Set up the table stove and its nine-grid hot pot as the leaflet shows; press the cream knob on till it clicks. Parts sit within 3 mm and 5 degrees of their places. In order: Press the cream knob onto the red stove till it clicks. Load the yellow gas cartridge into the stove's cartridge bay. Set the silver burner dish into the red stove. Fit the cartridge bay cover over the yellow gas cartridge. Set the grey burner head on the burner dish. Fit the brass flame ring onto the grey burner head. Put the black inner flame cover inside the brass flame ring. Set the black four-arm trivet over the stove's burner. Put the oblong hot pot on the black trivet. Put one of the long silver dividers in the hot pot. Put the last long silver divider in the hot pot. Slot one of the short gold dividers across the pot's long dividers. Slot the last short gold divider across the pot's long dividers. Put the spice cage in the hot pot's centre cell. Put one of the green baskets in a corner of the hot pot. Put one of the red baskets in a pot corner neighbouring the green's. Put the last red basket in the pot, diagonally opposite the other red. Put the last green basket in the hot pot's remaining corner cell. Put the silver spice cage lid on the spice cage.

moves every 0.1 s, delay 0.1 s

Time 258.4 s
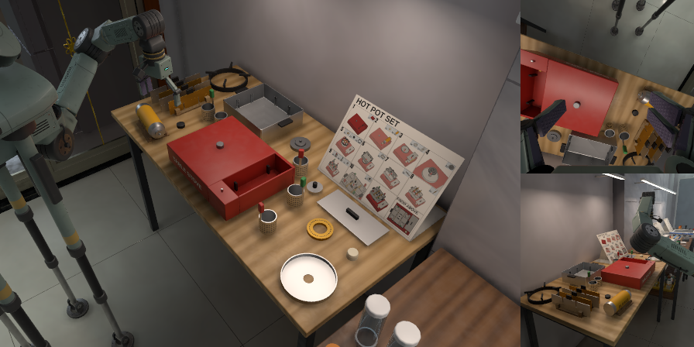C543 R424694546500600500417500555120e360674595

hold
R500497500
R500491500e500491500
R500483500e500483500
R500480500e500479501
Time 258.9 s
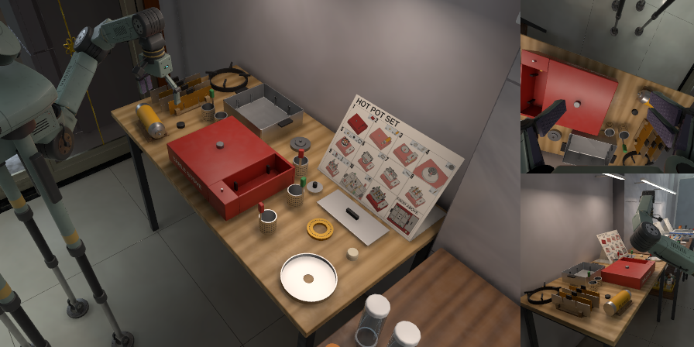C543 R424692547500600500417500555120e360673595

R500484500e500483501
hold
R500498500
hold
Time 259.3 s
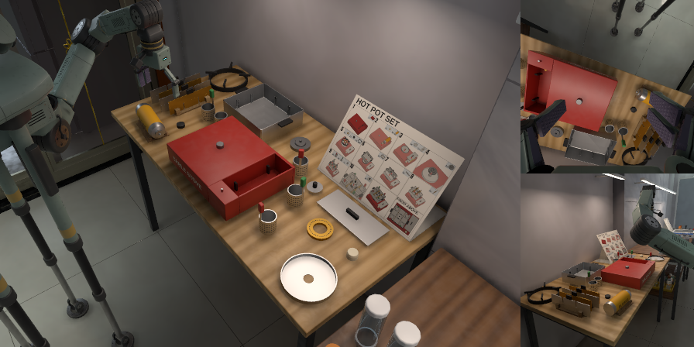C543 R424687546500600500417500555120e360666596

hold
hold
R505493498
R511489496500500500460
R522499490500500500460
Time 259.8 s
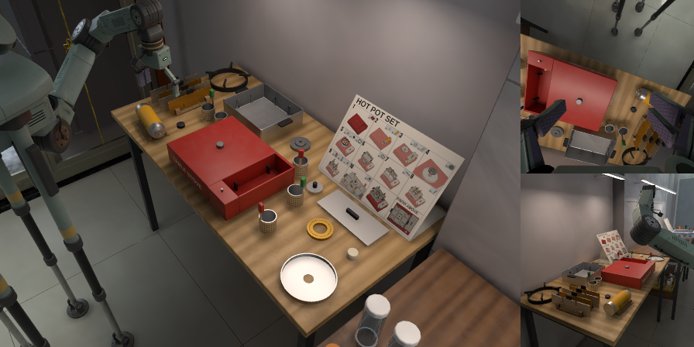C543 R425686546500600500417500555120e361666595

R532515486500500500460
R543529481
R550536478
R554540476
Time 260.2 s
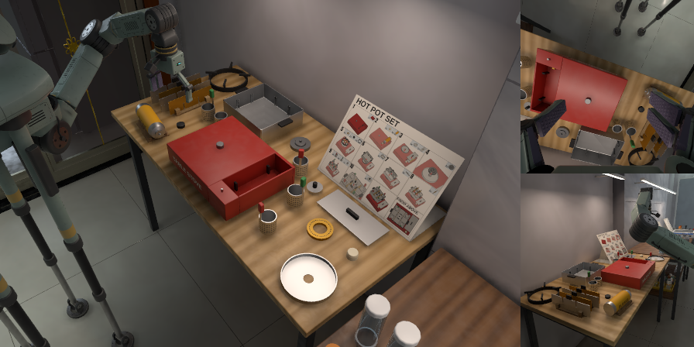C543 R437690541499600500417499555120e372666591

R555541476500500499460
R555541476500500498460
R555541477500500498460
R556542476500500498462
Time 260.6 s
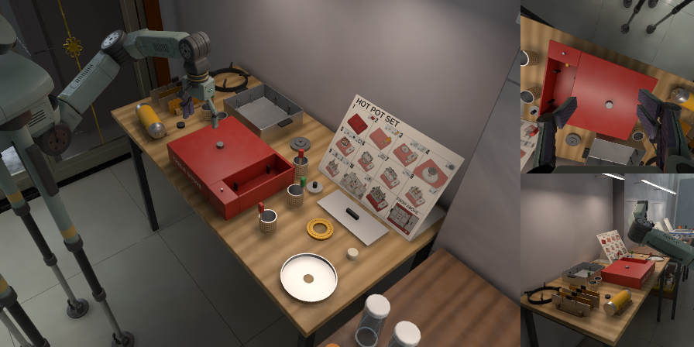C543 R459706531499600500417499555090e390672582

R556542476
R555541476
R555542476
R553540477
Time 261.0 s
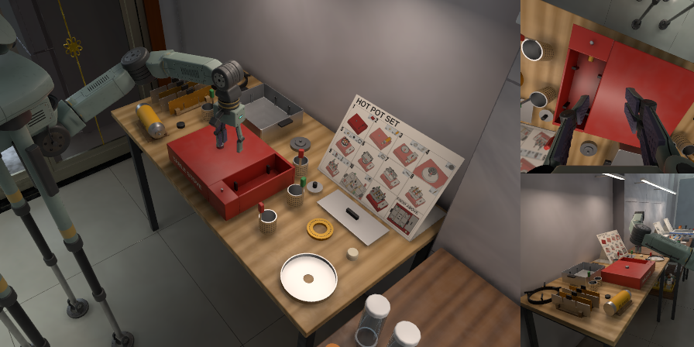C543 R482723522499600500417499555053e407680568

R551540478
R539534483
R525527489
R513516495
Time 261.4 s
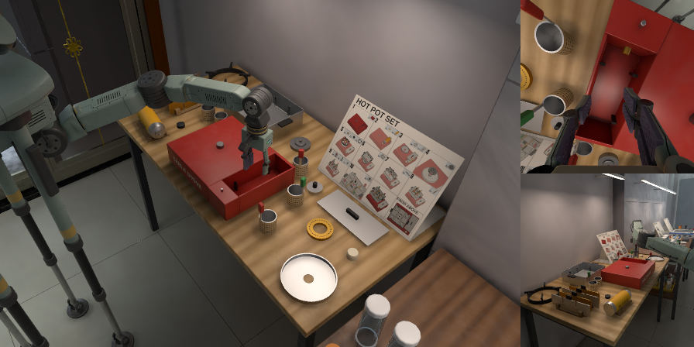C543 R501739513499600500417499555052e420690549

R505506499500500499500
hold
hold
hold
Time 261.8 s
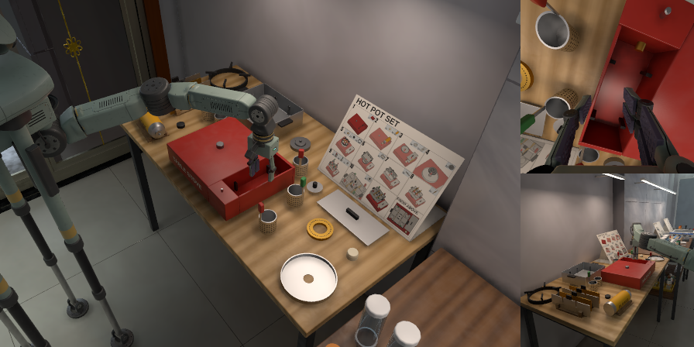C543 R504743512500600500417500555052e421692546

B500498500
B499494500
B498489500
B497484500
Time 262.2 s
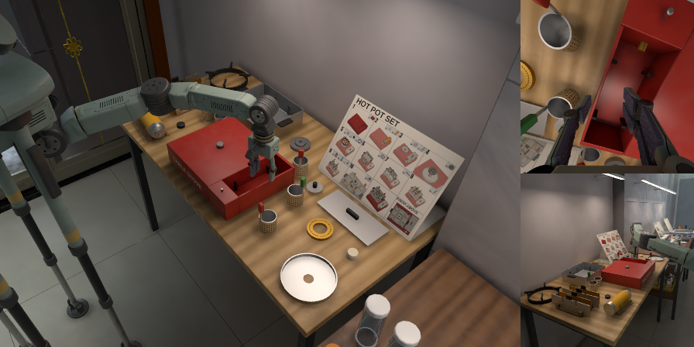C543 R505743511500600500417500555052e422692546

B497479500
B496475500
B495471500
B494468500
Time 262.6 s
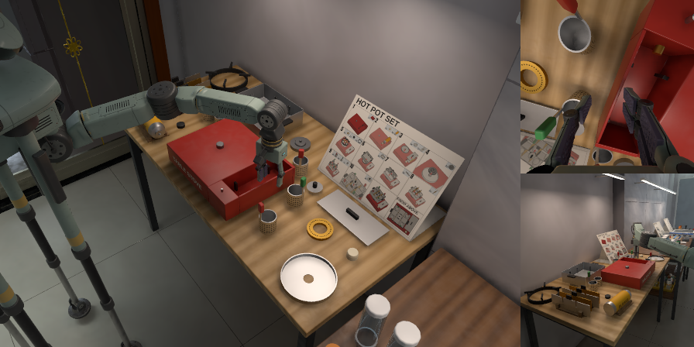C543 R512743505500600500417500555052e428692540

B494464500
B494462500
B494458500
B493457500
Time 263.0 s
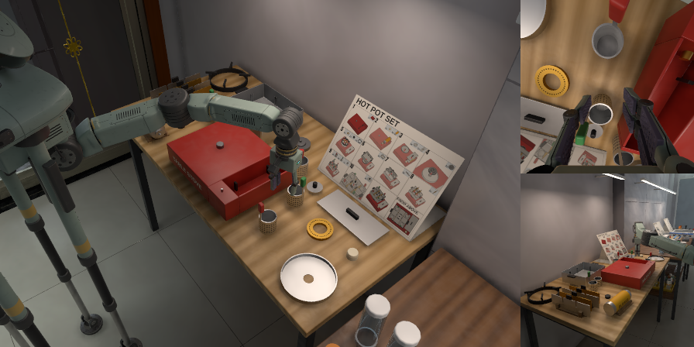C543 R523743495500600500417500555052e438692530

B492455500
B492454500
B493454500
B493454500
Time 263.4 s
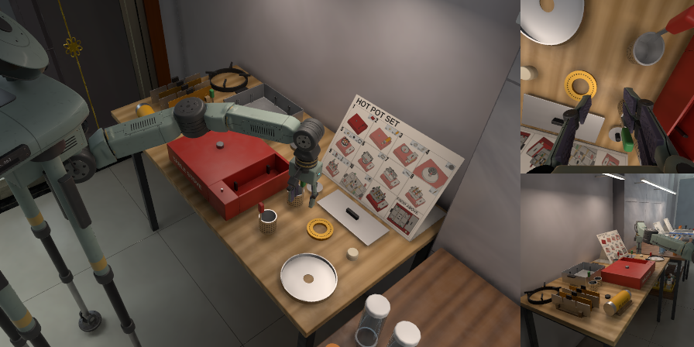C543 R537743482500600500417500555052e452692518

B492454500
B492455500
B493456500
B493459500
